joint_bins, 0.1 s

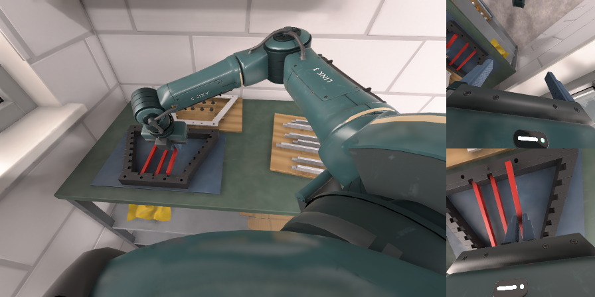R joints 96 29 -107 102 -107 83 114, 497 -142 66, 27 -22 -94, -63 -78 0, 9. L joints 134 48 -108 105 122 -98 55, 398 213 312, 0 0 -100, 0 100 0, 110. Torso joints 391. Base. Head -35 47. Camera 94 -46 468, 56 -39 -73, -57 -82 0

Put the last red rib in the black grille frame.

127 127 127 127 127 128 128 0 128 128 128 128 128 128 128 255 128 128 128 128 128 128
